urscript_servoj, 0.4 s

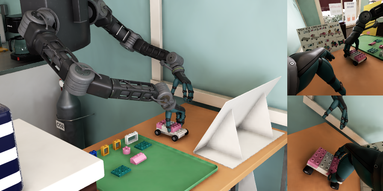R joints 55 22 -81 68 84 -42 -36, 560 -4 47, -1 1 -100, 31 95 1, 57, tips 15 10 124, 23 82 125, 6 82 125, -10 43 56. L joints 14 50 -32 98 83 -41 -13, 510 201 108, -7 -44 -90, -86 48 -16, 96, tips 15 12 123, 21 -106 124, 4 -106 125, -13 -107 122. Torso joints 471. Base. Camera 1085 -1497 776, -39 86 -34, 92 40 -3
servoj([0.9608, 0.3782, -1.4112, 1.1906, 1.4618, -0.7317, -0.6295]) # right
rq_move(103) # right
set_thumb([0.015, 0.010, 0.124]) # right
set_index([0.023, 0.082, 0.125]) # right
set_middle([0.006, 0.082, 0.125]) # right
set_ring([-0.010, 0.043, 0.056]) # right
servoj([0.2463, 0.8640, -0.5654, 1.7082, 1.4449, -0.7130, -0.2206]) # left
rq_move(0) # left
set_thumb([0.015, 0.012, 0.123]) # left
set_index([0.021, -0.106, 0.124]) # left
set_middle([0.004, -0.106, 0.125]) # left
set_ring([-0.013, -0.107, 0.122]) # left
set_torso([0.471])
set_base([0.000, 0.000, 0.0000])

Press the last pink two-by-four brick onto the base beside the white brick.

servoj([0.9406, 0.3660, -1.4155, 1.1682, 1.4606, -0.7164, -0.6446]) # right
rq_move(143) # right
set_thumb([0.018, 0.053, 0.113]) # right
set_index([0.021, 0.061, 0.121]) # right
set_middle([0.005, 0.064, 0.120]) # right
set_ring([-0.010, 0.042, 0.057]) # right
servoj([0.2412, 0.8706, -0.5628, 1.7151, 1.4466, -0.7125, -0.2182]) # left
set_torso([0.470])
